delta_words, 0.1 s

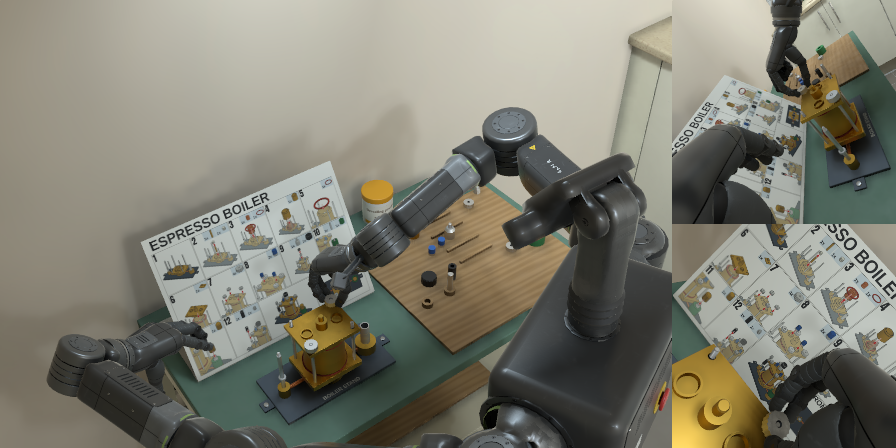R -72 1125 1061, -3 100 1, -80 -3 60, 16, tips 14 32 124, 24 63 125, 6 63 125, -10 43 56, -22 41 51. L -318 1072 857, 19 96 21, -61 28 -74, 96, tips 15 12 123, 21 -106 124, 4 -106 125, -13 -107 122, -28 -104 102. Base. Camera 1281, -4 66 75, 100 6 0

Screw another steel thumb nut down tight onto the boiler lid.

R left 2 tipaway 1 cw 30 close 15t505516495i499493498m500493497r500500500l500500500 L right 0 tipaway 0 B500500500
